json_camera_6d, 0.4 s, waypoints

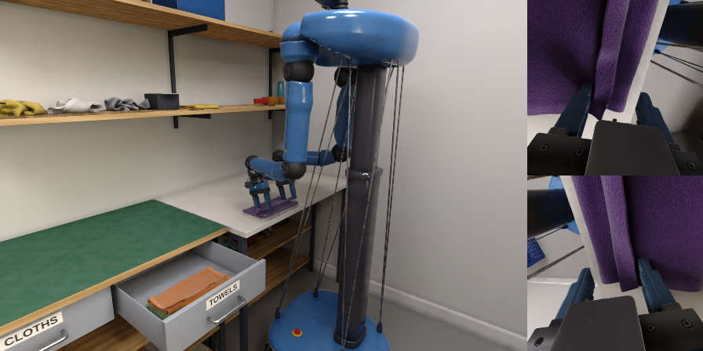R 135 117 1692, 24 97 5, -73 14 67, 60. L 1 156 1536, 23 97 5, 73 -14 -67, 60. Base. Camera 1383, 1 -97 -25
{"right": {"position": [0.135, 0.117, 1.692], "rotation": [-0.640, 0.196, -0.743, -0.732, 0.142, 0.667], "gripper": 0.060}, "left": {"position": [0.001, 0.156, 1.536], "rotation": [0.639, -0.193, 0.745, 0.734, -0.140, -0.665], "gripper": 0.060}, "base": [0.000, 0.000, 0.000]}

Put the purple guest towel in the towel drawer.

{"right": {"position": [0.151, 0.114, 1.678], "rotation": [-0.640, 0.195, -0.744, -0.750, 0.052, 0.659], "gripper": 0.060}, "left": {"position": [0.016, 0.153, 1.523], "rotation": [0.639, -0.194, 0.744, 0.751, -0.048, -0.658], "gripper": 0.060}, "base": [0.000, 0.000, 0.000]}
